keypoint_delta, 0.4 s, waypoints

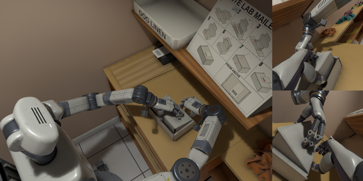R 194 1010 574, -10 96 28, -64 -27 72, 41, tips 14 19 124, 22 76 125, 4 75 126, -13 75 122, -27 77 109. L 100 993 524, 24 95 -18, -97 25 1, 75, tips 16 -5 126, 22 -93 127, 4 -96 126, -12 -94 121, -28 -95 107. Base. Camera 1894, -6 81 58, 100 8 0

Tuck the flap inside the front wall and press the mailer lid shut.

R498507500499498500504502494t500501500i502498500m500499500r500499500l500500500 L507504479461494527455528526t500496500i499502500m500501500r500503500l500500501 B500500500
